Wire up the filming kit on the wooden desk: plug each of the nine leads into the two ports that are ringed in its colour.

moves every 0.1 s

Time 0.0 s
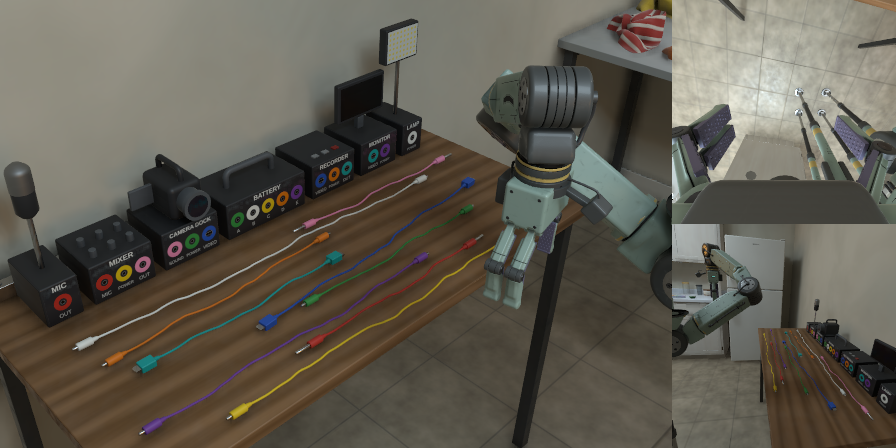C533 R562651449500600500559500581120e573633527

hold
hold
R502500499499501499500
R504501499498502498500
R506501498496504497500
R508501497495506496500e506499509
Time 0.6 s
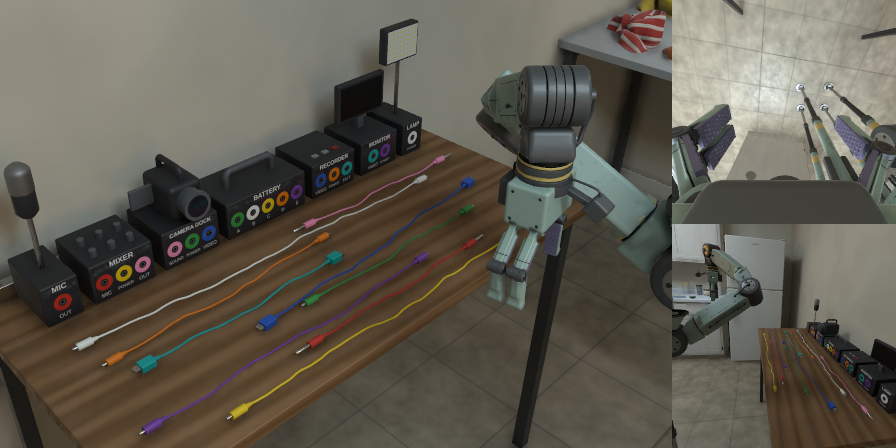C533 R564651448503600496563501578120e573634528

R511501496493508495500e508498512
R514500495492510494500e508500514
R517499493491511491500e509502515
R520498492490513489500e511502517
R522496491489516487500e513502519
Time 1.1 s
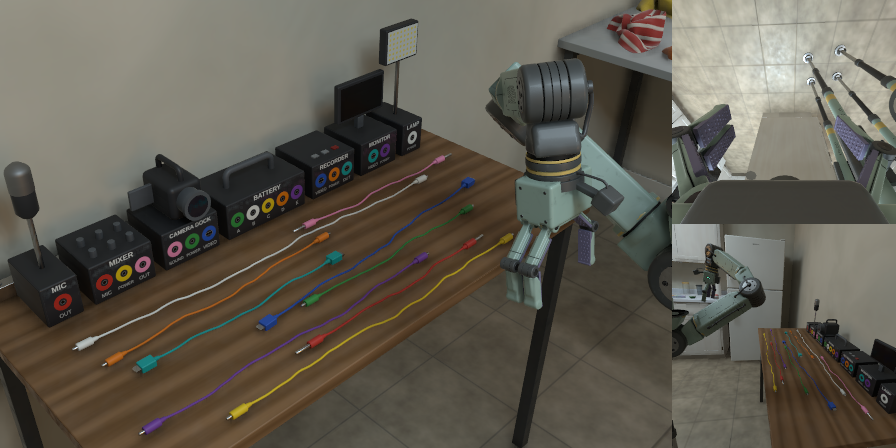C533 R572651444515596478578502563120e578633536

R524493491488518485500e515502521
R526490489487520483500e517503523
R528486488487522480500e519503524
R528482487487524477500e522503524
R527477487487526473500e525504525
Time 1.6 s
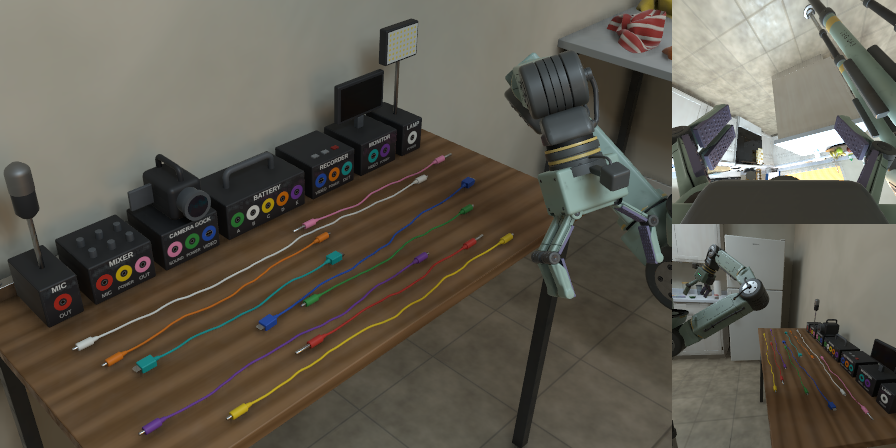C533 R586644438531580448594482529120e588634547

R525472487487527470500e528504526
R522468487487528467500e530504525
R517464487487529463500e533504525
R511459488486531459500e537505525
R503457492487531456500e539505523
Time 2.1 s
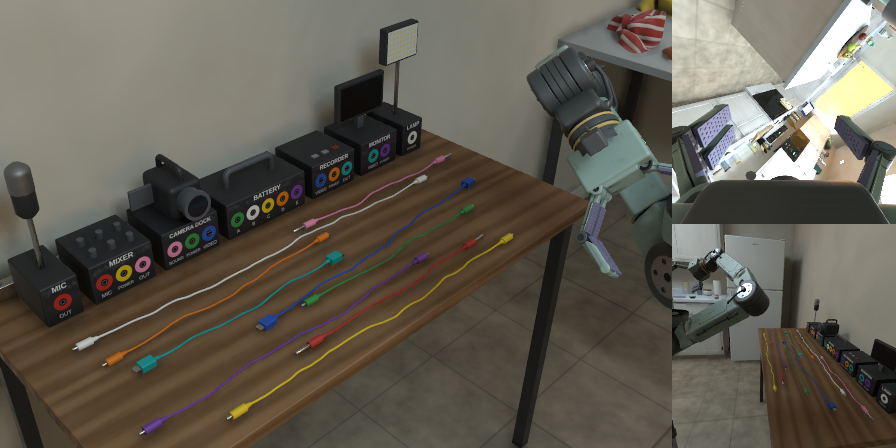C533 R595625431533541415569428493120e605635559

R495456495486531452500e542506522
R485458500485531449500e545506519
R475462506483531447500e547506516
R465467513481531444500e550506514
R458474521478529445500e548506511
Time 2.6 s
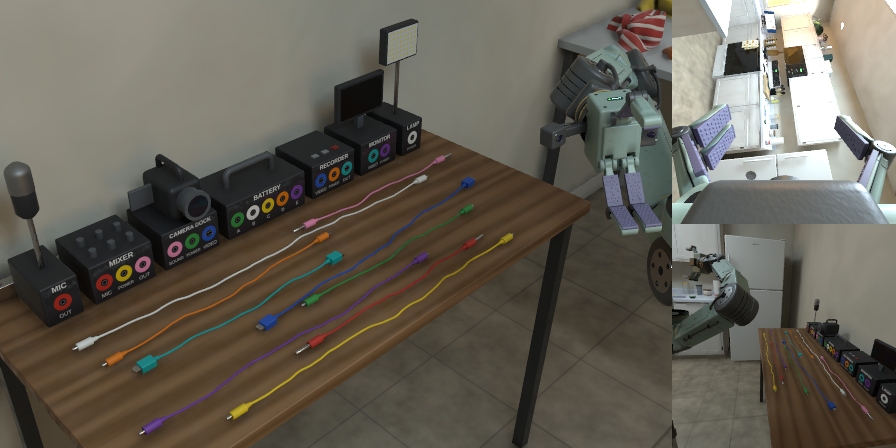C533 R583605434494495400477403506120e629637568

R456480528476527452500e542509509
R459484533477524466500e528515509
R465488533481521482500e510521510
R472494527489517495500
R478502521497514500500e485526510
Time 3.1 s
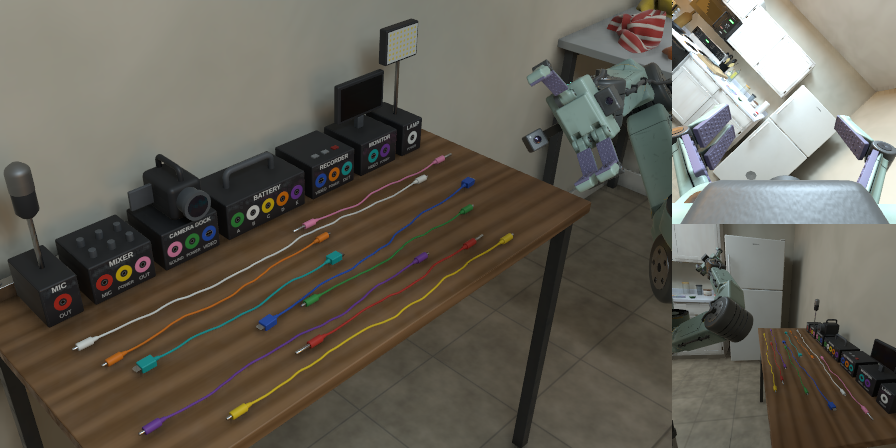C533 R565599450452474416452428550120e640645573

R482508517501512501500e483526509
R485515512505510500500e481525507
R487522508509507499500e478526506
R490531505512504497500e479525504
R492542503515502493500e481524503
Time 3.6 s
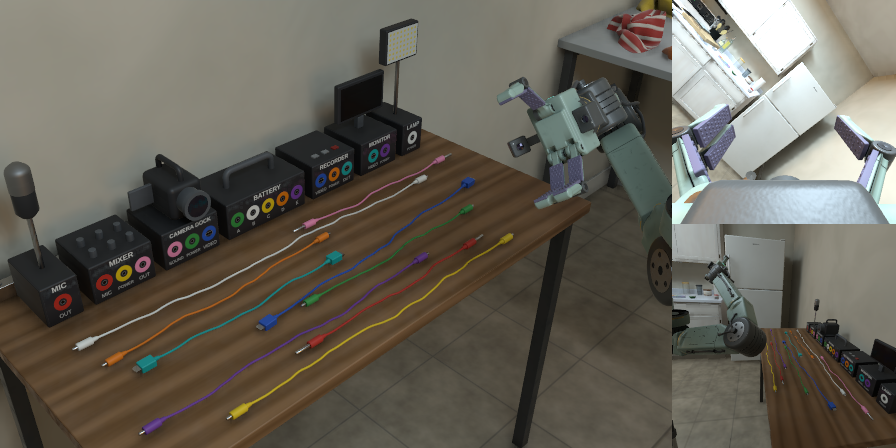C533 R558611455441487420456423546120e630659576

R488559505515501480500
R478573515510506460500
R472572527502515448500e508487498
R473564536497523447500e514480498
R478552540494527453500e514478496
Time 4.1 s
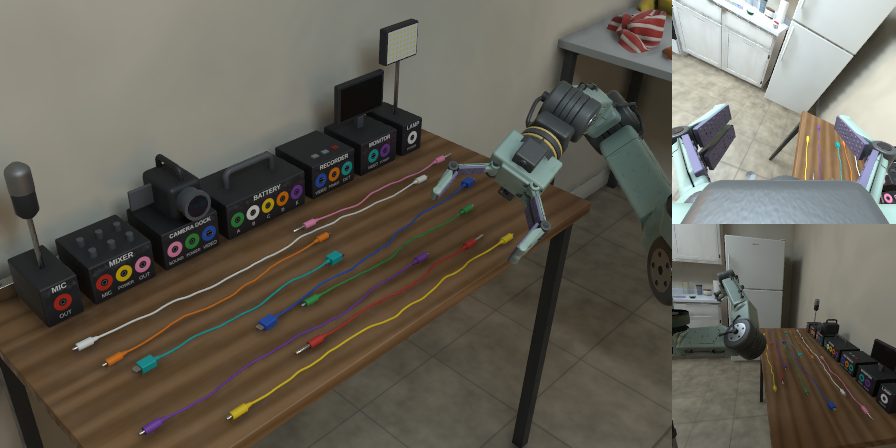C533 R547646467436539434423469556120e630660577

R484547542494530457500e515477496
R490545544494532460500e516477495
R496541545494533464500e517479495
R502537544495533467500e515480494
R506534544496534469500e513480494
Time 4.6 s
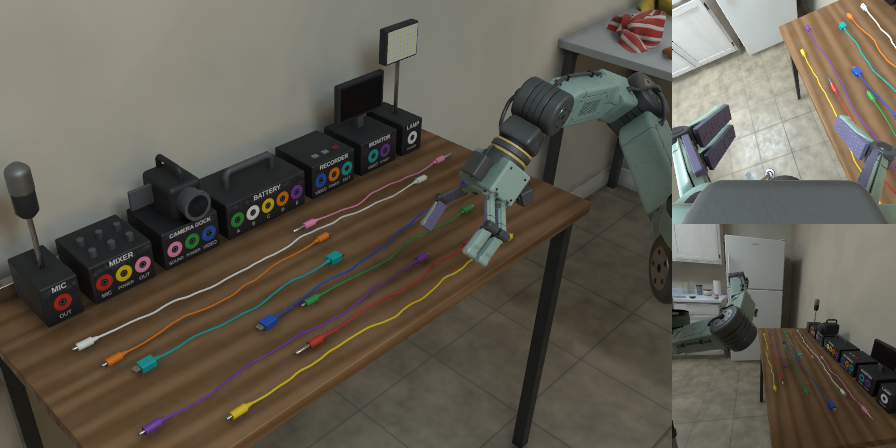C533 R544668491445574462466522591120e639651575

R510530542497533472500e512481493
R513526541497533474500e511483493
R515523538498532476500e510484493
R517519536499531478500e508485493
R518516532500529481500e508486494
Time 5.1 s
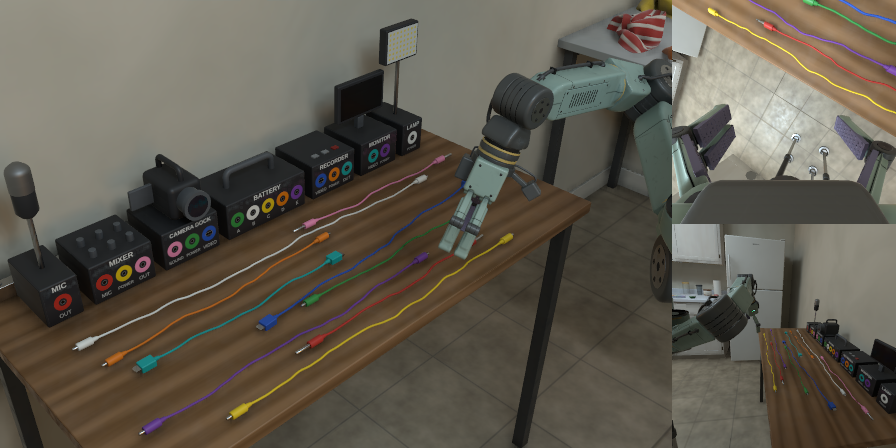C533 R552681511467593483533528590120e645643572

R518513530501528483500e508487494
R519510527501526484500e507488494
R519508524501524486500e506490494
R517506521502521488500e505491495
R516506519502519489500e504492495
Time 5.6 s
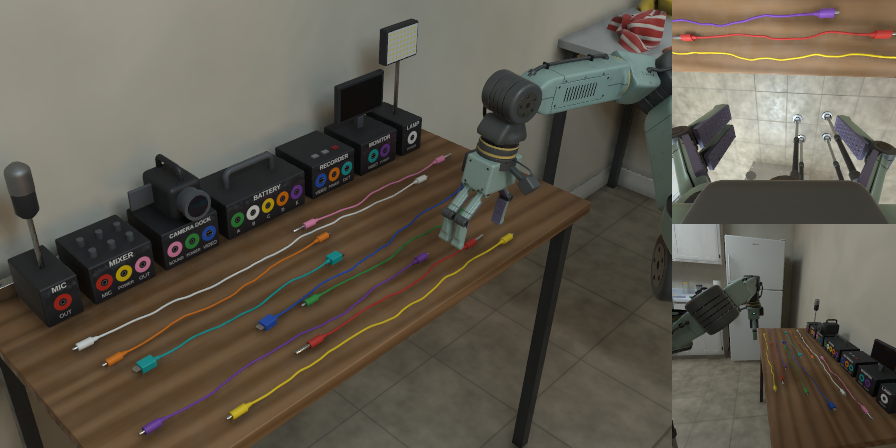C533 R562685524488599495574512566120e649638569

R514504516502517491500e503493496
R512502513502514493500e503495497
R510502510502511494500e502495497
R508501508502509495500e501496497
R506500506501507496500
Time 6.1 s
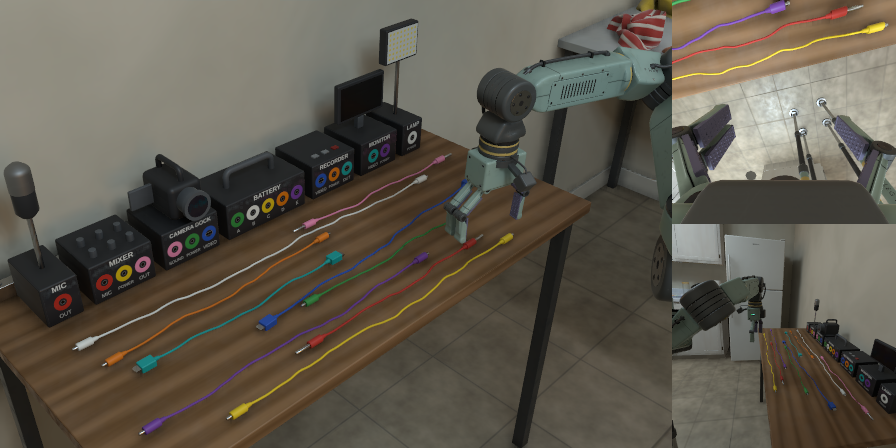C533 R568686530499600500588501547120e651635567

R504500503501504498500
R501501501
hold
R500500500
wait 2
B504503498
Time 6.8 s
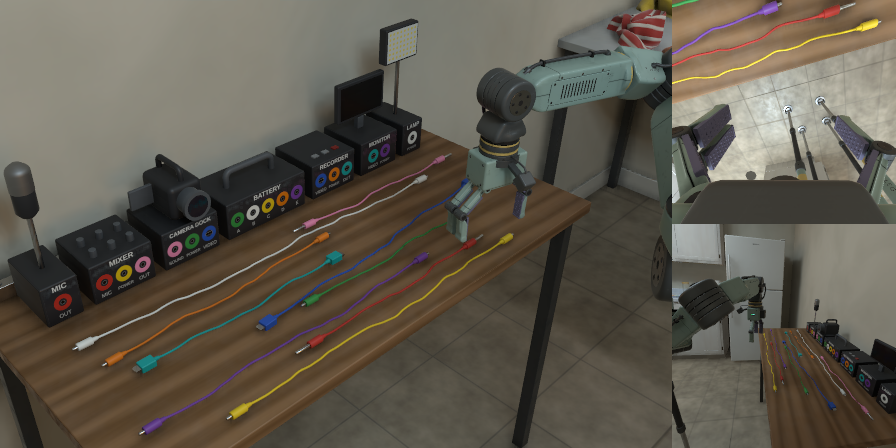C533 R568687530500600500589500546120e651635567

B511508495
B522515490
B531521486
B540526482
B546530480
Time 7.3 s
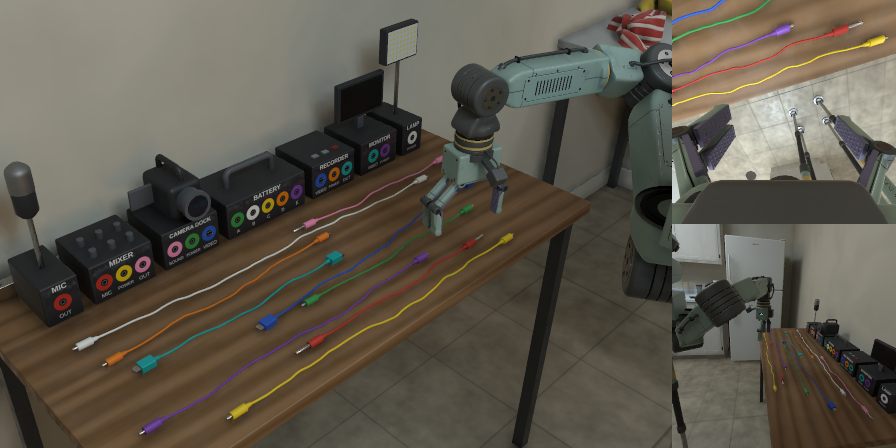C533 R557687536500600500591500542120e640635569

B551534477
B554536476
B556536475
B556536475
B553534476
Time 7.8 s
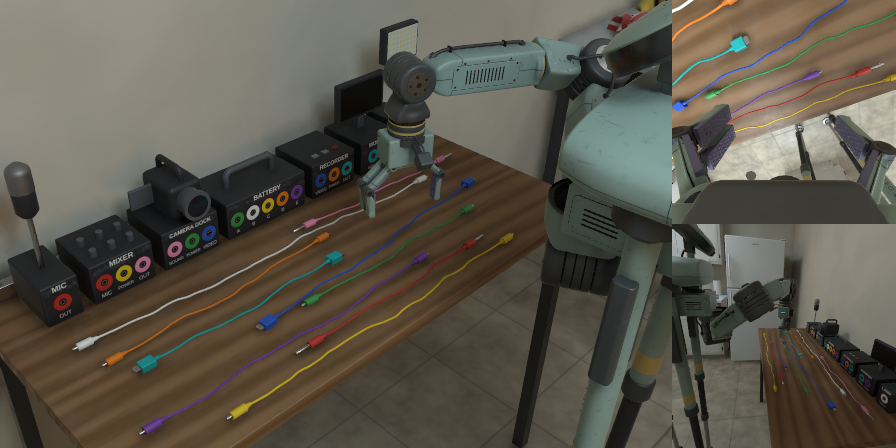C533 R530687549500600500594500534120e616635575

B550533477
B543529480
B537525483
B527518488
B518512492
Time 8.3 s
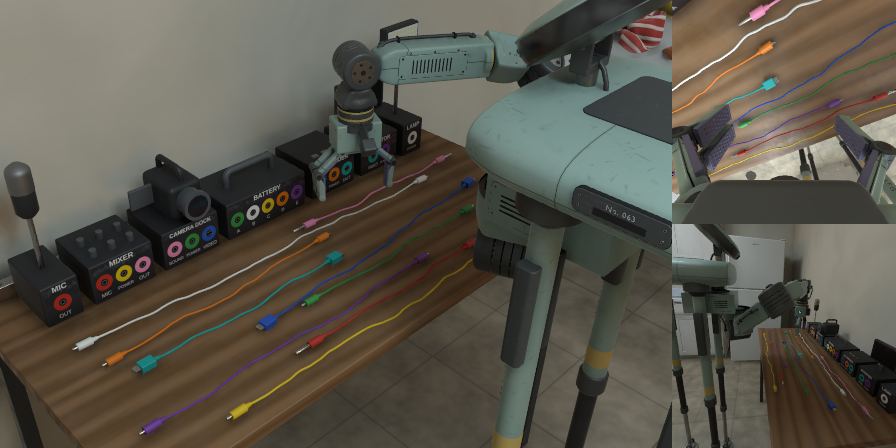C533 R510687562500600500596500527120e599635581

B508505496
hold
hold
hold
hold
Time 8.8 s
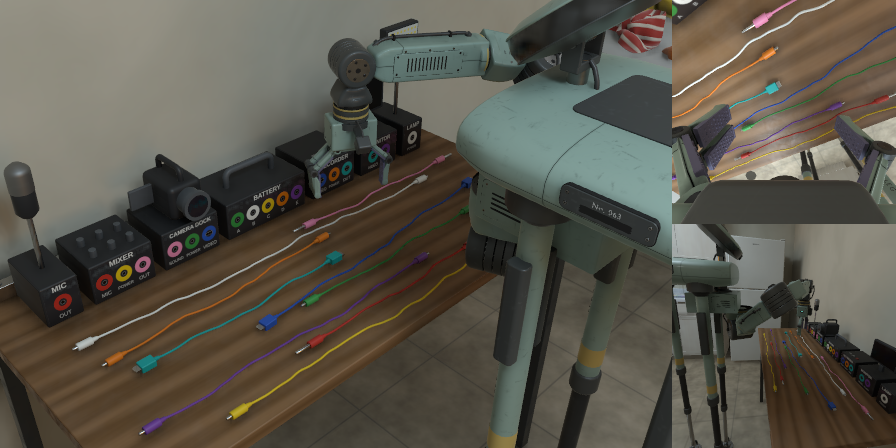C533 R509687563500600500596500527120e597635582

hold
hold
R498504499500507500460e497505504
R496508499500514500460e493511509
R494512498500518500460e489518513
R493515498500518500460e487523515
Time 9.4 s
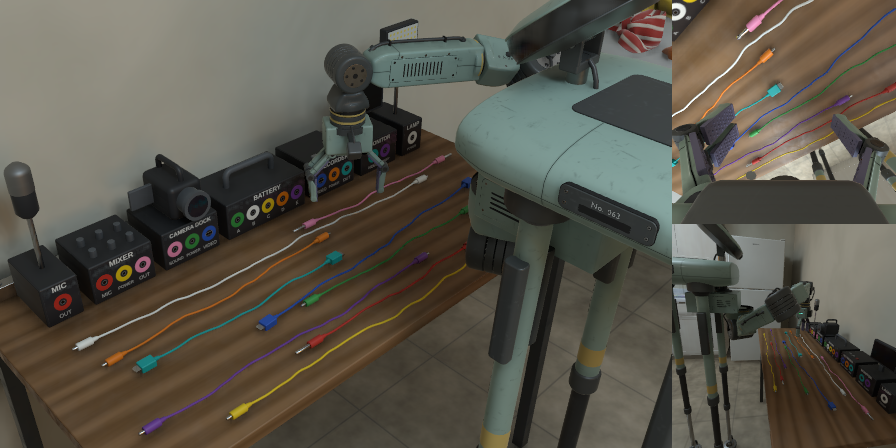C533 R508690563500600500600500510110e595639585

R492520496500518500460e486522514
R491523496500519500460e488513509
R491525496500520500460e487515509
R491524497500519500460e489516509
R492525497500519501460
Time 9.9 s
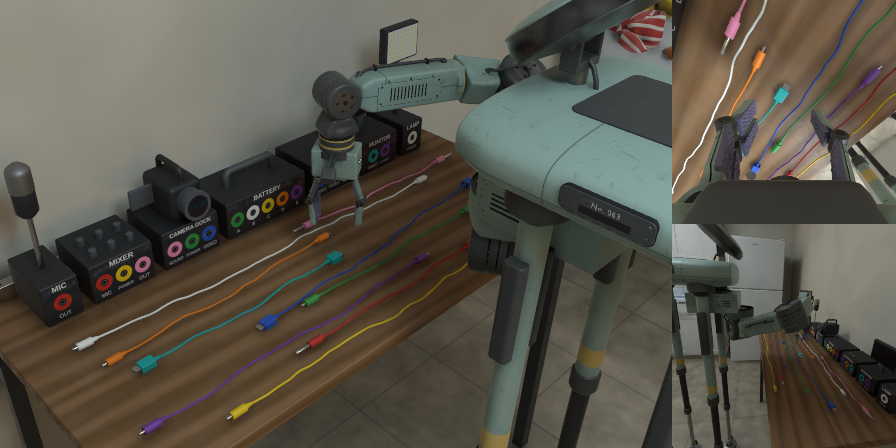C533 R503702561501600500597500475065e588648591

R493525497500519501500
R495524498500519500500
R496523499500519500500
R497520499500519500500
R498516499500518501500
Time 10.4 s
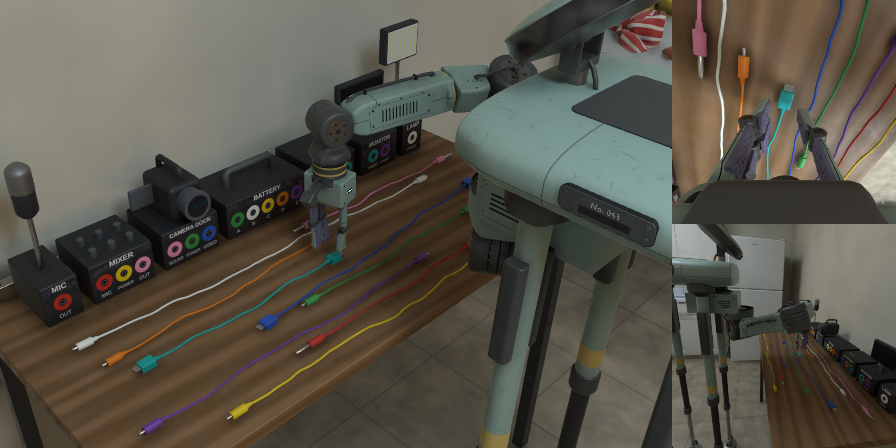C533 R500714560501600500582500443034e584649592

R499511499500516501500
R500508500500513500500
R500504500500507500500
hold
R500499500
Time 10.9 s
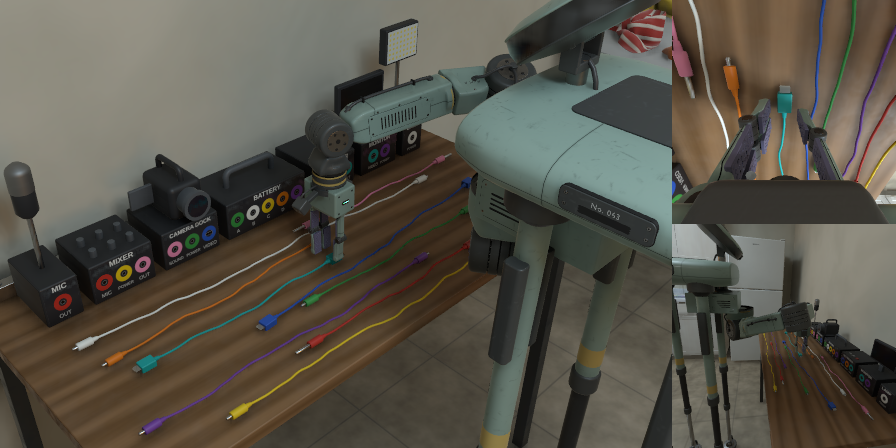C533 R500718560500600500570500429034e584649592

hold
hold
hold
R500504500500501500495
R500508500
R500511500500501500500e499501501
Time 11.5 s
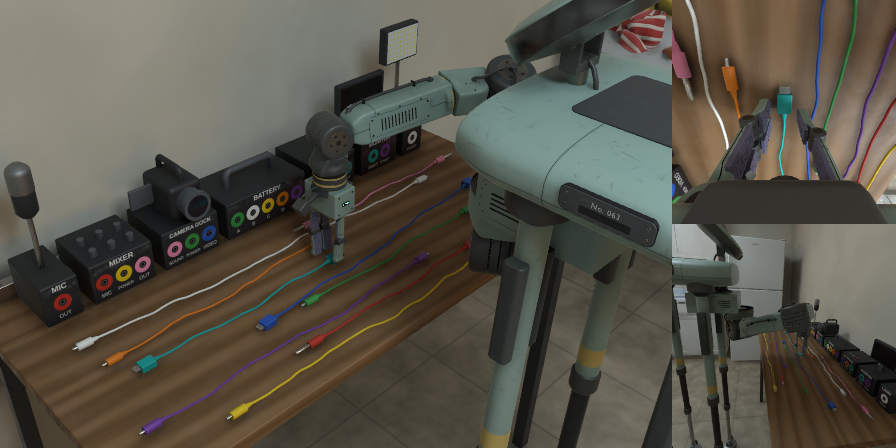C533 R500719560500600500569500428031e584649592

R501512500
R501508500
R500504500
hold
hold
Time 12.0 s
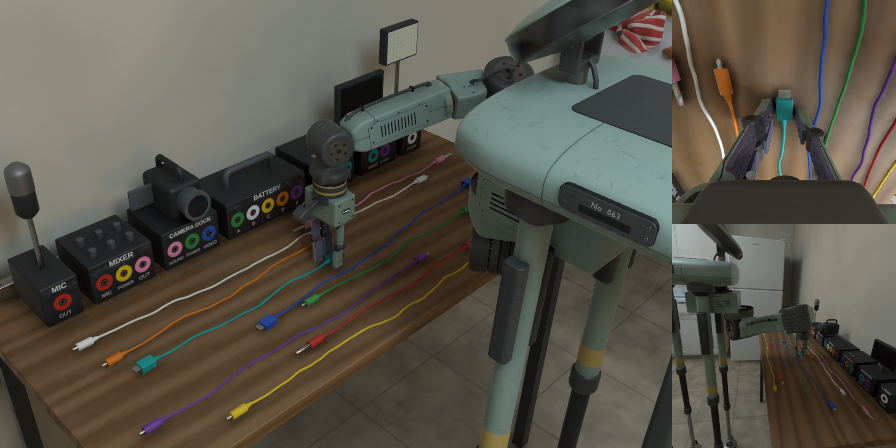C533 R500723560500600500569500428029e584650592

R500500500500500500471
hold
hold
hold
hold
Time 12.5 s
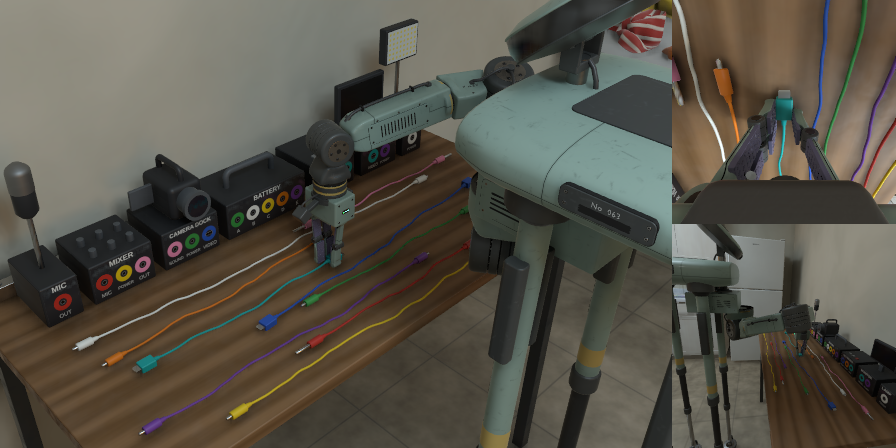C533 R500723560500600500569500428019e584650592

hold
hold
hold
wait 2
R500494500
R501487500500499500500
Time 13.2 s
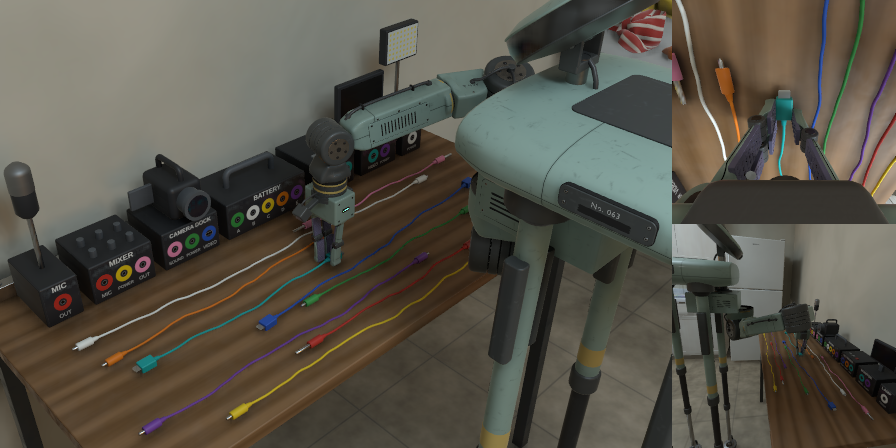C533 R500721560500600500569500428019e584650592

R503481504500493500500
R507479509500487500500
R514479519500484500500
R521480527500482499500
R525484533500482499500e534508494
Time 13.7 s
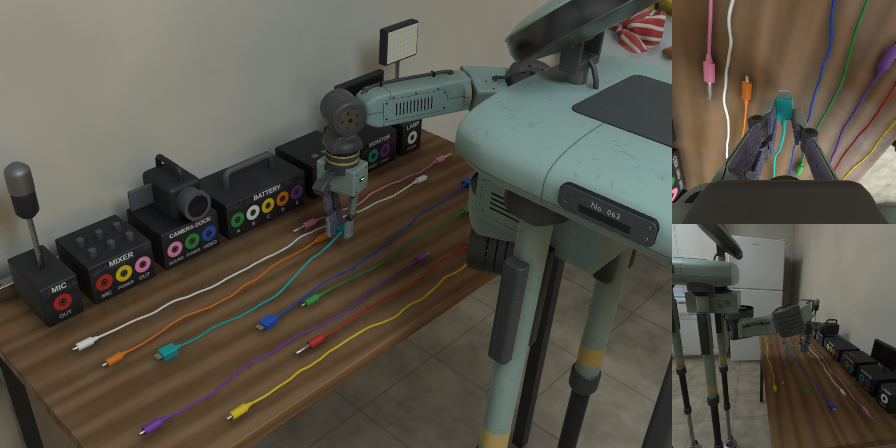C533 R507710569500600500585500448019e593650590

R525489534500482499500e533511494
R525492535500482500500e530512493
R524494535500482500500
R524495536501482499500
R523498536501481499500
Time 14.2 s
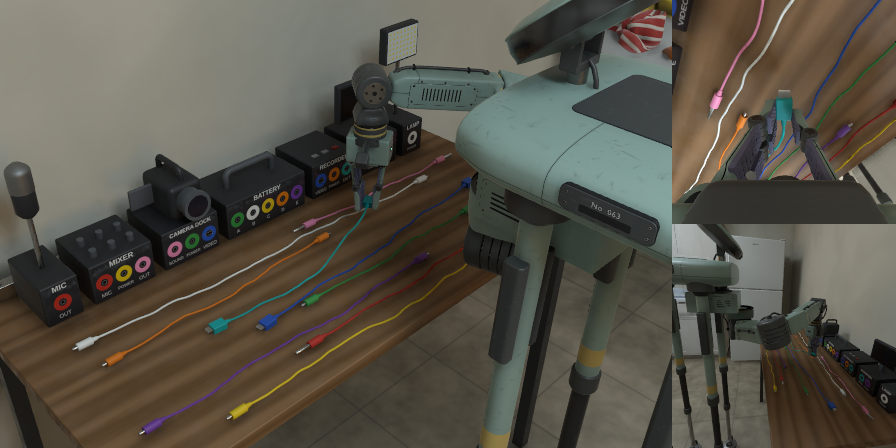C533 R521707587500600500598500479019e609657587

R522499537500481500500
R521499538500482500500e516510494
R521500538501482499500e514502493
R520501540501482499500e511493492
R517503539501482500500e506495495
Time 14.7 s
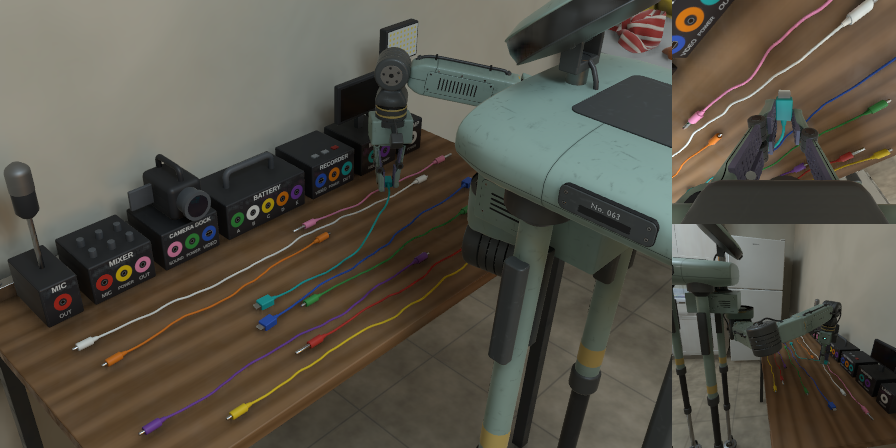C533 R532707608500600499599500512019e617661583

R516503540501482500500e505503498
R514505540501482500500e500509502
R511506541501481500500e495510505
R506508541501481500500e489508508
R501510540501482500500
